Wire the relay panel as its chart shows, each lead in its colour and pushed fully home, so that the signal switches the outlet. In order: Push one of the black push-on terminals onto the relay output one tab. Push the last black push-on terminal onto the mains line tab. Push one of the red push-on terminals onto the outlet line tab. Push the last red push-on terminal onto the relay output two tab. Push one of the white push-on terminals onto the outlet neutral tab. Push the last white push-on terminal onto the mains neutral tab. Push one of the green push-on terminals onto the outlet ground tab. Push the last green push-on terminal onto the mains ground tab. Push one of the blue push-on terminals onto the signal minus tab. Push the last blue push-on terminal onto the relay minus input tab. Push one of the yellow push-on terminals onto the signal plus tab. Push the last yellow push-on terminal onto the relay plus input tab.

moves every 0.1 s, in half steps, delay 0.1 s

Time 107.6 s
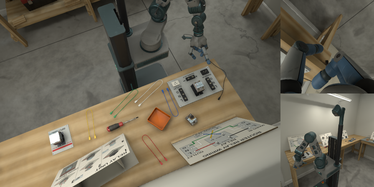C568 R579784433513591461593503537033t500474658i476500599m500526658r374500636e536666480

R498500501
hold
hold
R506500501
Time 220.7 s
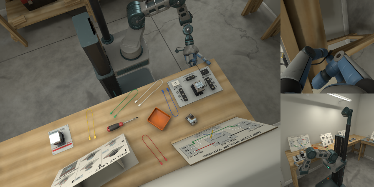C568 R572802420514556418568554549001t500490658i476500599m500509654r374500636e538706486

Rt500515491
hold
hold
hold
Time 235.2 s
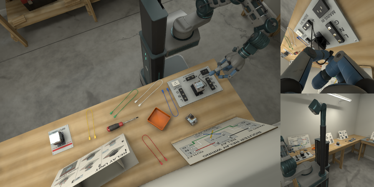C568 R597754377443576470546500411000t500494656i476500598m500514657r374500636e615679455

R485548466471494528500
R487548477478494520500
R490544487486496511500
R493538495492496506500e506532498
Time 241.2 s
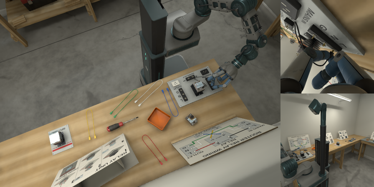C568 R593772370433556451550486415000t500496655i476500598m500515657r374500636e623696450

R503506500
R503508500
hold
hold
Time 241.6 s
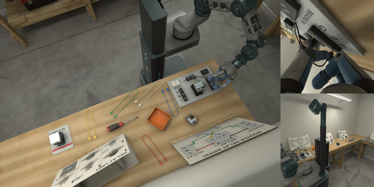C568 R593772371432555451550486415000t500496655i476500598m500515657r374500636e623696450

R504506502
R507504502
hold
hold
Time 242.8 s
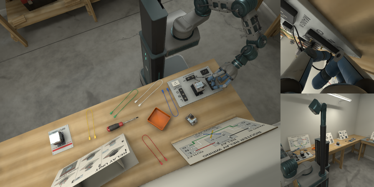C568 R594774371433555451550485415000t500497654i476500598m500516658r374500636e623697450

R500504497t500482508
R497492502t500486506
Rt500490504
Rt500498501
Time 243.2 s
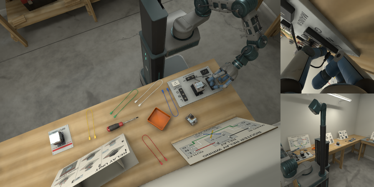C568 R595773370433556451550485415007t500485660i476500598m500510655r374500636e623697450

R495500507t500506498
Rt500512494
Rt500516491
Rt500502496m500506500
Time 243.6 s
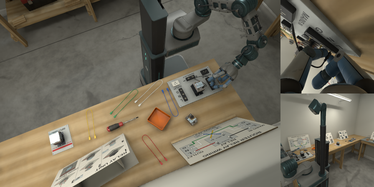C568 R595774370433556451550486415002t500490658i476500598m500511656r374500636e623696450

Rt500495498m500506500
Rt500491499m500506500
Rt500490502m500506500
Rt500497502m500502499
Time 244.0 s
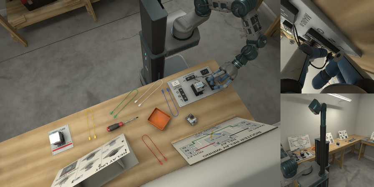C568 R594773371433556452550486414013t500486655i476500598m500518656r374500636e623696450

Rt500500504m500499499
Rt500506502m500497499
Rt500507501
Rt500505501
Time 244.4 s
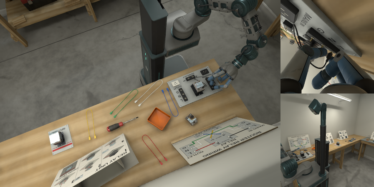C568 R594773371433556452550486414011t500488658i476500598m500518655r374500636e623696450

Rt500499501m500499501
Rt500496500
Rt500495499
hold
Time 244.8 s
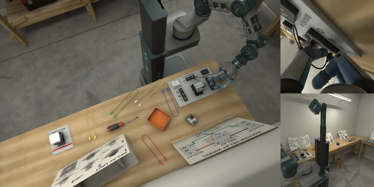C568 R594773371433556452550486414010t500488658i476500598m500517656r374500636e623696450

hold
R500496500t500497500
R501494502
R503490500
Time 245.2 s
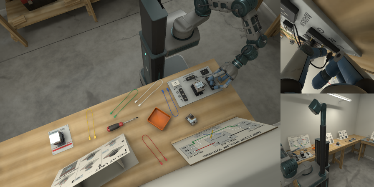C568 R594773371433556452550486414013t500486657i476500598m500517656r374500636e623696450

R503488500t500501500
R503488500503496500500
R501490502507488502500
R498494501511480504500m500499501
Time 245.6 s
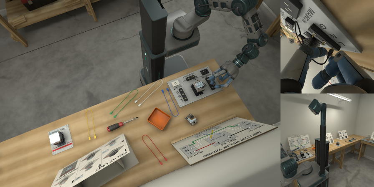C568 R595771371434557451552487415013t500486657i476500598m500517656r374500636e623695451

R497496500512474506500
R498500501514472504500
R498500501514470504500
R497498502511470501500
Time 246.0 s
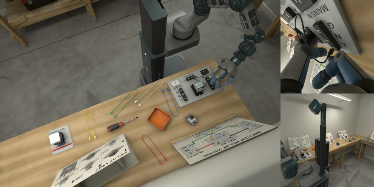C568 R595770371441559444567497426011t500486657i476500598m500516657r374500636e619690454

R496498501510470500500
R497498502509470498500
R498498501508470497500
R497498500508470497500e454476526
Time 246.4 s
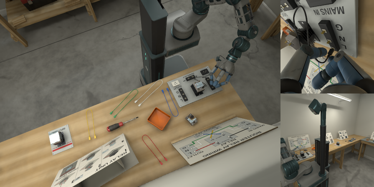C568 R595770371455563437582502443011t500486657i476500598m500516657r374500636e611684459

R497500500506470498500
R496500501504470499500
R497500502503472498500
R497500500502482499500
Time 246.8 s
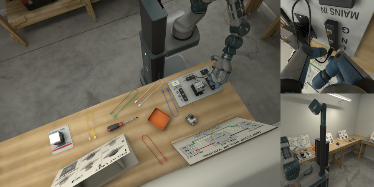C568 R594770371470566431592503462011t500486657i476500598m500516657r374500636e603679463

R499502498500492500500
hold
hold
hold
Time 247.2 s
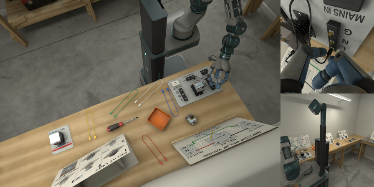C568 R594770371474566430595503467011t500486657i476500598m500516657r374500636e600678465

R502500499
R503500498
hold
hold
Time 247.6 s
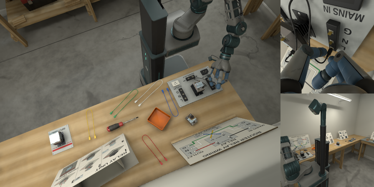C568 R595770371474566430594502467011t500486657i476500598m500516657r374500636e600678464

hold
Rt500504500m500488495
hold
Rt500504500m500488495
Rt500505499m500488494
Rt500508498m500488493
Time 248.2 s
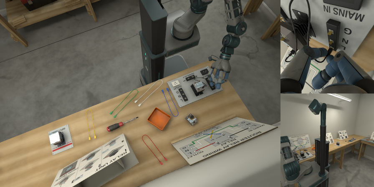C568 R595770371474566430594502467003t500487658i476500598m500510655r374500636e600678464

Rt500511496m500488493
Rt500513495
R502500499502498499500t500515492
Rt500515490
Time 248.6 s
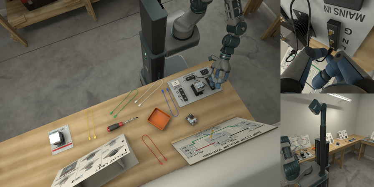C568 R594770371474566430594503467001t500489659i476500598m500509655r374500636e600678464

hold
hold
R502506499
R500512500
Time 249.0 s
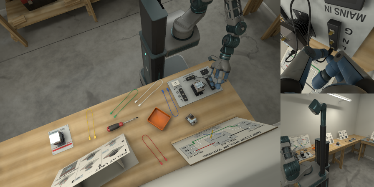C568 R594770370474567430595503468000t500491657i476500598m500510655r374500636e600677464

R500518500t500500501
R500524500t500499501
R500528500
R500532500t500504498
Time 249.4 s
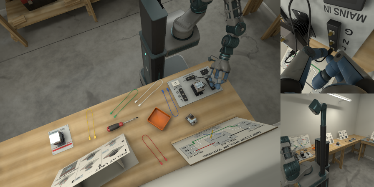C568 R594771370475566429595502468001t500487659i476500598m500507654r374500636e600678464

R498532501t500509496
R497530500t500515493
hold
R495514497
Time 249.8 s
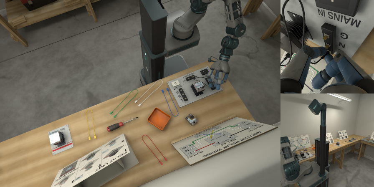C568 R595774370475566429595502468001t500485660i476500598m500505652r374500636e601679463

R496502498
R496490498
R498490497
hold
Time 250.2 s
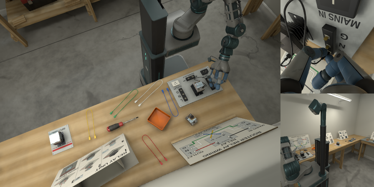C568 R595773371475567430595502468000t500488659i476500598m500506653r374500636e600679463

Rt500502499
Rt500503498
Rt500504497
Rt500491499m500506500
hold
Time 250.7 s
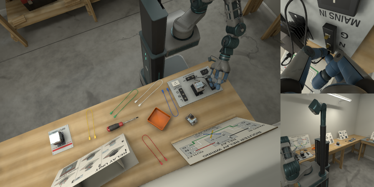C568 R595773371475567430595502468000t500488658i476500598m500505653r374500636e600678463

Rt500491498
Rt500493500m500506500
Rt500499501m500507500
Rt500502501m500508501
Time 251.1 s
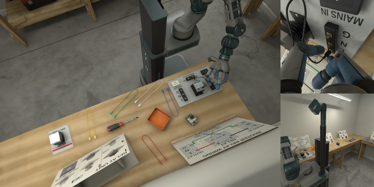C568 R594773370475567430595502468016t500477657i476500598m500512653r374500636e600678463

Rt500504501m500508504
Rt500503500m500504504
Rt500502500m500501503
Rm500500502
hold
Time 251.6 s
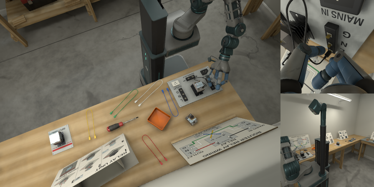C568 R594773370475567430595502468020t500481658i476500598m500520656r374500636e600678463

hold
R497496500502496499500
R496492498505492496500
R495490497508488494500t500501500
R492490496511484494500
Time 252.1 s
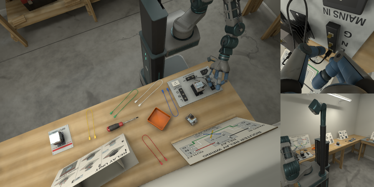C568 R594772370478568430596502471020t500481658i476500598m500520657r374500636e598677464

R493492498509476495500e471476505
R496496501506468498500e473476501
R497500500504466499500
R497500500503464498500e471486495
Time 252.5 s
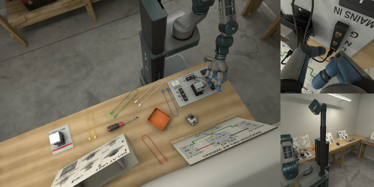C568 R593771370491573432599500487019t500482658i476500598m500520657r374500636e593673465

R497502500500464497500
R499502498499466498500e474494487
R498500501497470500500
R497498500496476498500e483496485
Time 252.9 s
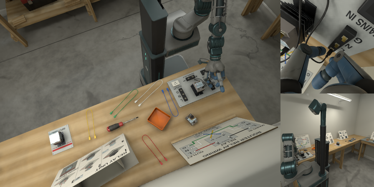C568 R593771370508573433599500512019t500482658i476500598m500520657r374500636e587671464

hold
R499500498499496498500
R500500500500498500500
hold
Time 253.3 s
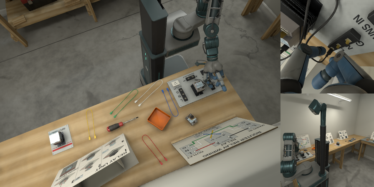C568 R593771370516572432597500523019t500482658i476500598m500520657r374500636e585670462

hold
R502502499
R502502499
hold
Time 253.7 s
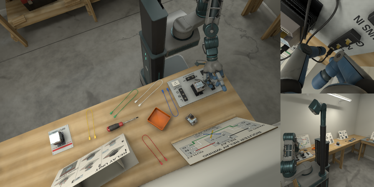C568 R593771370516572433597500523019t500482658i476500598m500520657r374500636e585670462

hold
hold
Rt500508500m500490497
hold
Rm500490497
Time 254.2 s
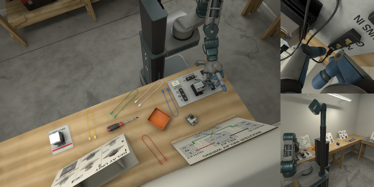C568 R593771370516572433597500523011t500486658i476500598m500516656r374500636e585670461

Rt500505499m500490496
Rt500506498m500490496
Rt500507496m500490495
Rt500508495
Rt500509494
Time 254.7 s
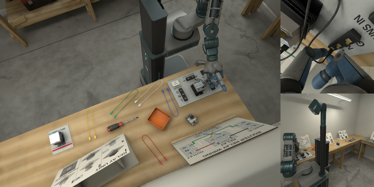C568 R593771370516572432597500523002t500489659i476500598m500510655r374500636e585670462

Rt500509493
Rt500510493
hold
hold
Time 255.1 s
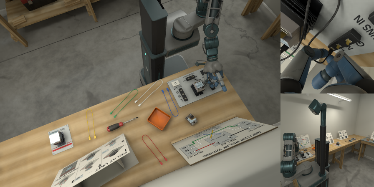C568 R593771370516572433597500523001t500490656i476500598m500510655r374500636e585670461

R500506500e504496489
R501510502e506498485
R503516500e503500482
R501522502t500500503e501506479
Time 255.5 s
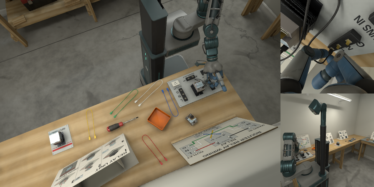C568 R594771370516572432597500523001t500491656i476500598m500511655r374500636e585670460

R501528502e500508477
R501530502t500503502e500508477
R497524500
Rt500511496
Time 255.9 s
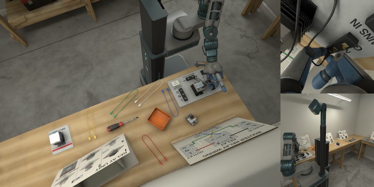C568 R594775370516572432597500524005t500486661i476500598m500510655r374500636e586671457

R499498498t500513492
R500486500t500511492e507486505
R500486500t500507494e507488502
Rt500508493
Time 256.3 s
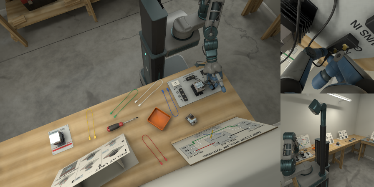C568 R594774370516572433597500523005t500488659i476500598m500512656r374500636e586670457

R500492500t500510492
Rt500512491
Rt500514492
Rt500516493
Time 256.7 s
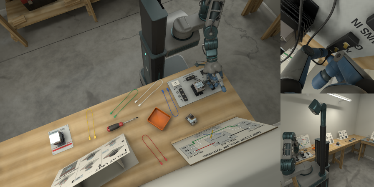C568 R594773370516572433597500523005t500489656i476500598m500512656r374500636e587669457

Rt500495501m500505500
Rt500491499m500506500
Rm500506500
Rt500491498m500505500
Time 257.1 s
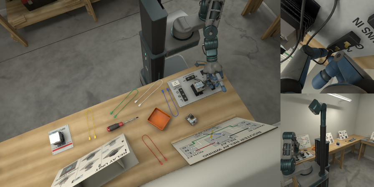C568 R594772370516572432597500523011t500486656i476500598m500516656r374500636e587669457

Rt500497501m500501501
Rt500499502m500499501
Rm500498501
hold
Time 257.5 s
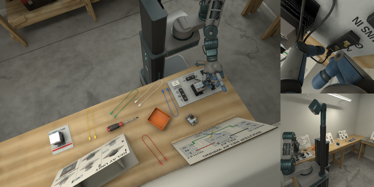C568 R594772370516572432597500523021t500479656i476500598m500520657r374500636e587669457

hold
hold
R500496500
R500492503
R499484508
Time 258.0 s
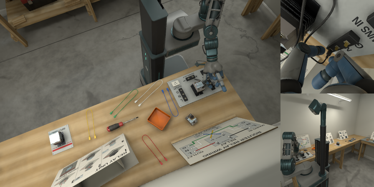C568 R594772370516572433597500523019t500480657i476500598m500518658r374500636e587669457

R500474516
R501464524
R502458532503502500500
R498450540508506501500
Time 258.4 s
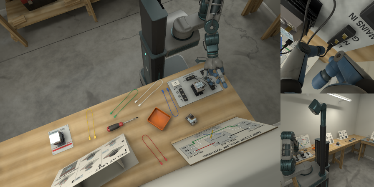C568 R594766374516572433597500523019t500480657i476500598m500518658r374500636e587666464

R495442548514510502500
R490440552517512502500
R489444550518514503500
R490456539515512503500
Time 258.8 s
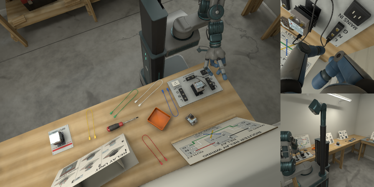C568 R592754384511578439599499516019t500480657i476500598m500518658r374500636e591662480

R494470525510508503500
R497486512
R500496503503500500500
hold
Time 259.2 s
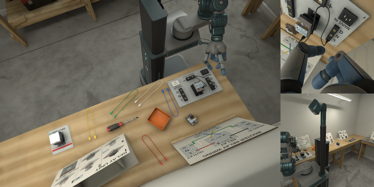C568 R591749389506582443599500511019t500480657i476500598m500518658r374500636e592661490

hold
hold
R484492502502504499500t500489492i542500556m500514488r502500502
R467482506503508495500t500487477i622500557m500515470
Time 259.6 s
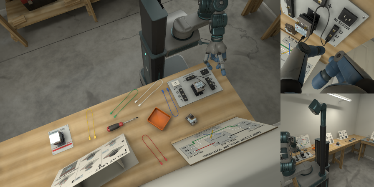C568 R591749389507582443599500511020t500480657i477500600m500518657r374500636e592661489

R437470511507514489500t500488472i646500530e518500501
R417460515510520487500t500496479m500505479e537502486
R412456514512522486500t500505490m500496492e548504464
R414458514512520486500t500510497m500491497e545504441
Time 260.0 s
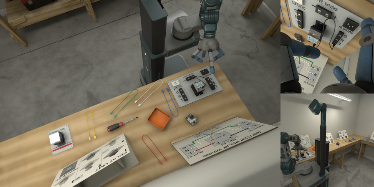C568 R577742392506584447600492499044t500468629i614500647m500531629r376500638e596662489

R414460514512522486500t500512499m500487499e549506410
R416460513512524486500t500501499m500498499e547508373
R420462512513526484500t500504497i499500501m500493495r504500504e525508352
R435468511518536481500t500501499i500500499m500498499r500500501e490502388
